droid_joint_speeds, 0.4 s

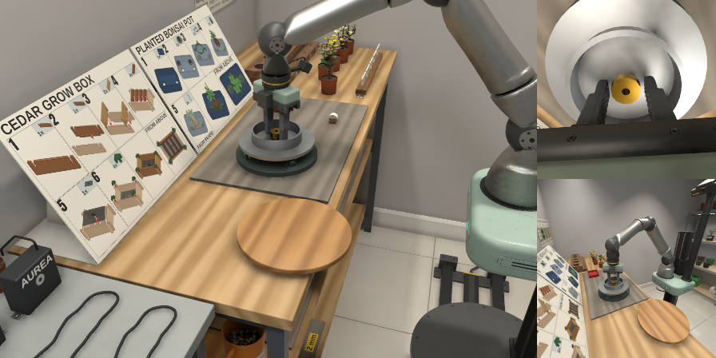R joints 10 35 30 84 -19 66 -38, 604 101 77, 0 0 -100, -88 48 0, 39. Torso joints 418. Base. Camera 257 1136 636, 28 -80 -53, -95 -33 -2

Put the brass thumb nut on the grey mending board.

[-0.31, -0.08, -0.47, 0.00, 0.29, -0.05, 1.85, 0.64, 0.000, 0.000, 0.000, 0.000]
